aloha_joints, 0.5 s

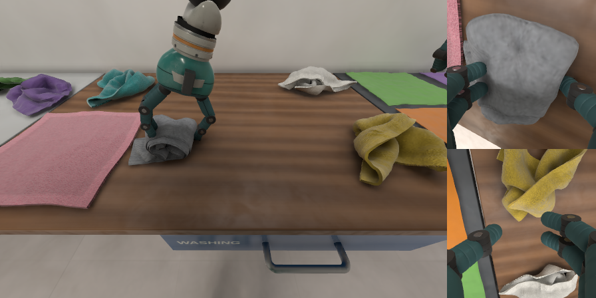R joints 79 87 -75 94 108 -75 -67, 457 -384 950, 0 18 -98, 0 98 18, 40, tips 0 -29 145, 12 28 146, -12 28 147. L joints 84 29 -82 84 -102 98 -7, 445 98 833, -7 35 -94, 18 -92 -35, 73, tips 0 47 145, 12 -43 147, -12 -43 147. Torso joints 479. Base. Head 0 45. Camera 189 0 1035, 71 0 -71, 0 -100 0
[1.472, 0.513, -1.429, 1.461, -1.777, 1.704, -0.116, 0.58, 0.000, 0.047, 0.145, 0.012, -0.043, 0.147, -0.012, -0.043, 0.147, 1.377, 1.512, -1.311, 1.642, 1.888, -1.314, -1.176, 0.31, 0.000, -0.029, 0.145, 0.012, 0.028, 0.146, -0.012, 0.028, 0.147, 0.479, 0.000, 0.000, 0.000, 0.001, 0.785]

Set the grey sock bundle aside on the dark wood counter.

[1.478, 0.497, -1.447, 1.443, -1.779, 1.728, -0.117, 0.45, 0.000, 0.039, 0.145, 0.012, -0.034, 0.147, -0.012, -0.034, 0.147, 1.378, 1.512, -1.310, 1.643, 1.888, -1.314, -1.175, 0.31, 0.000, -0.029, 0.145, 0.012, 0.027, 0.147, -0.012, 0.028, 0.147, 0.479, 0.000, 0.000, 0.000, 0.001, 0.785]
